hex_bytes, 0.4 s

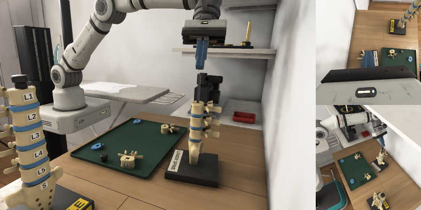R 107 39 518, -16 81 -56, -96 -1 27, 0. Camera 1163, 0 28 96, 100 -1 0

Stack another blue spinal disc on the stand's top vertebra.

6A196B76980F7FD80FA2E
